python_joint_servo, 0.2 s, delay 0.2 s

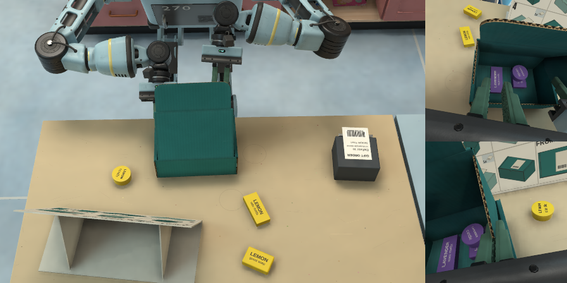R joints 110 31 -91 125 -164 94 94, 559 -91 126, 89 0 -46, -2 -100 -3, 2. L joints 118 32 -73 131 -130 101 82, 503 86 213, 73 -9 -68, -12 -99 0, 18. Torso joints 355. Base. Camera 1541 74 1427, -58 -1 -82, 1 100 -1
right.servo_j([1.917, 0.545, -1.594, 2.187, -2.869, 1.635, 1.643])
right.gripper.move(0.002)
left.servo_j([2.056, 0.555, -1.279, 2.281, -2.275, 1.759, 1.429])
left.gripper.move(0.018)
torso.move(0.355)
base.move(0.000, 0.000, 0.000)

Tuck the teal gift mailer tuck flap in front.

right.servo_j([1.918, 0.543, -1.594, 2.179, -2.858, 1.637, 1.638])
right.gripper.move(0.000)
left.servo_j([2.178, 0.450, -1.142, 2.066, -2.072, 1.694, 1.181])
left.gripper.move(0.000)
